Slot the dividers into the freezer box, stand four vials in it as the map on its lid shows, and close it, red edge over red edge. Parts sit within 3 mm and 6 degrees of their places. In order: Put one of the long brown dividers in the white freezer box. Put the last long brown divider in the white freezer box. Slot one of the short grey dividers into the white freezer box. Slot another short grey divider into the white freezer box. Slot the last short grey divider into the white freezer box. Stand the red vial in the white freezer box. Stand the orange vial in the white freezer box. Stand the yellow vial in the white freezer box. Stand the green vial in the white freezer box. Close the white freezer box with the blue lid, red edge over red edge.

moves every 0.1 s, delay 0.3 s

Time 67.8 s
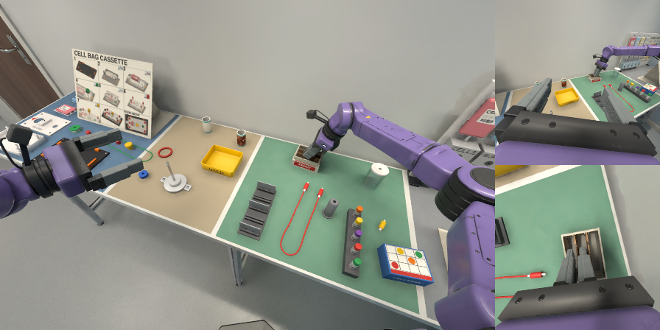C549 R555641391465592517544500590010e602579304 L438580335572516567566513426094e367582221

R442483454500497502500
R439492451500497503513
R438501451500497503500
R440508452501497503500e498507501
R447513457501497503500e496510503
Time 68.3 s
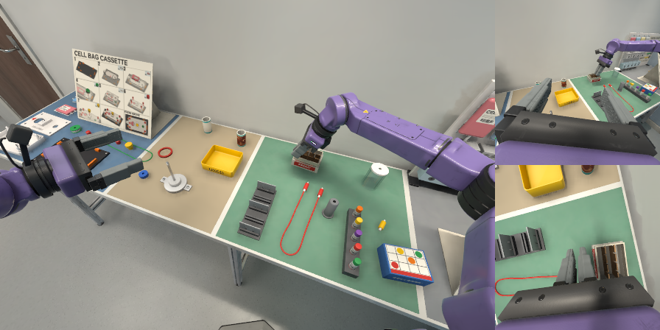C548 R536630377462591517540500591010e607574301 L438580335572516567566513426094e367582221

R457517465501497502500
R471518476500497502500
R482517486
R491511493
hold
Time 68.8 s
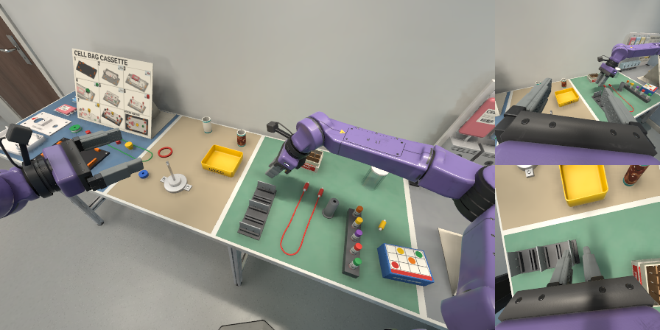C548 R517634361459590517537499593023e606577302 L438580335572516567566513426094e367582221

R499502499
hold
hold
R501508501
R502515501
R502520501
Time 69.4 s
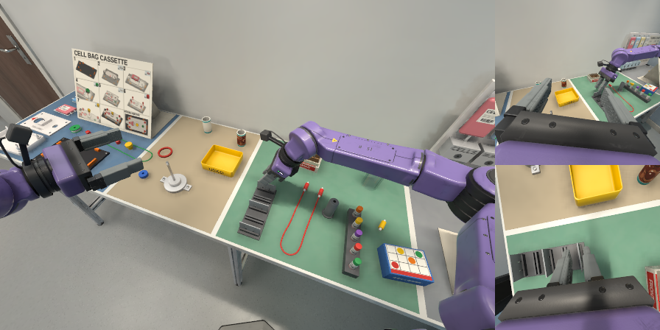C548 R514637360458589516536500593023e605578302 L438580335572516567566513426094e367582221

R501518500
R500513500
hold
hold
R500500500501500500476
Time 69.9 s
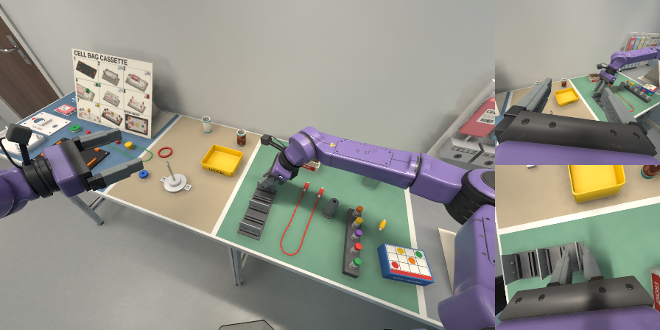C548 R515643360458589516536500593023e604580302 L438580335572516567566513426094e367582221

hold
hold
R500500500
hold
hold
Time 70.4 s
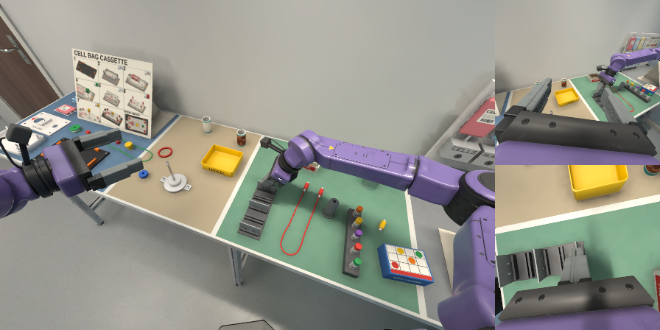C548 R515644360458589516536500593001e604580302 L438580335572516567566513426094e367582221

R500491500
R501480500499502500500
R504464505499509500500
R510453510499519499500
R520452521499530498500
R529458530498538497500
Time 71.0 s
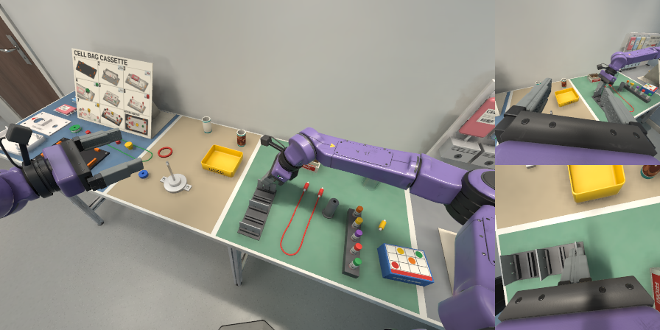C548 R515639360459589517538500592001e605578302 L438580335572516567566513426094e367582221

R537469538498543497500e500486500
R542478543497545497500
R545487545497546498500
R546494546497547498500
R547500545496547498500
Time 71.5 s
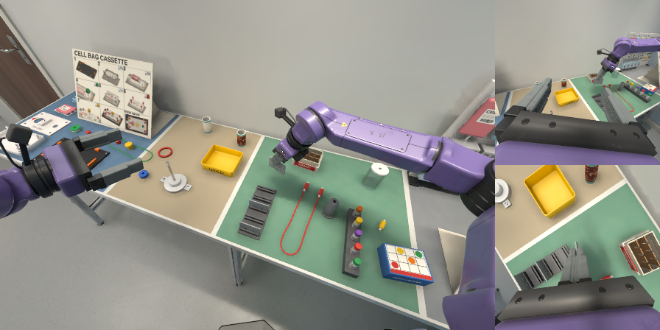C548 R526624372474591532577500563001e606572301 L438580335572516567566513426094e367582221

R547504544496547498500
R545509542496546499500
R543513538497545499500
R535517531497541499500
R527518523498535500500
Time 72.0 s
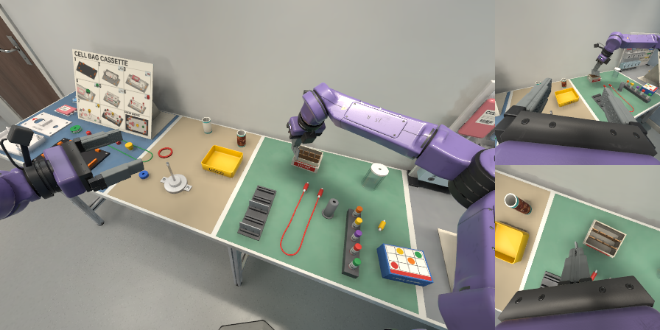C548 R544624390498593535600501504001e599569306 L438580335572516567566513426094e367582221

R517518514498526500500
R510516507499518500500
R504512503
hold
hold
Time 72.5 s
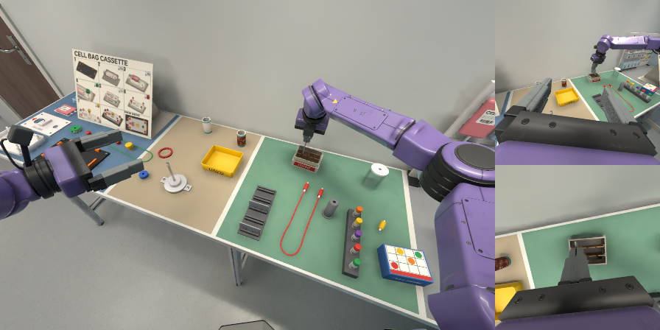C548 R555630398513595529592500460001e591571310 L438581335572516567566513426094e367582221

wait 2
R500501500
R499502500500501500500
R498504501
R498506501
R499507501
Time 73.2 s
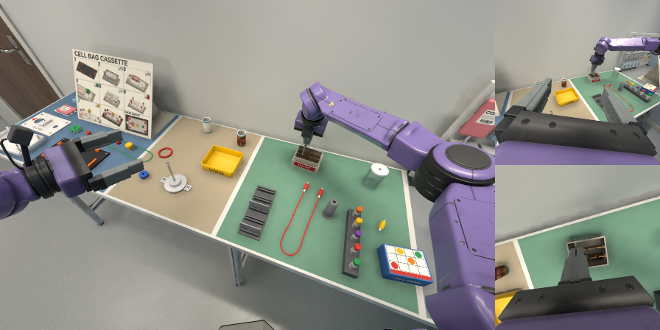C548 R555632399514595529590500456001e589572311 L438580335572516567566513426094e367582221

R500507500501500499500
R501506500502500499500
R501505500505500498500
R500504499507500497500
R499504498508500496500
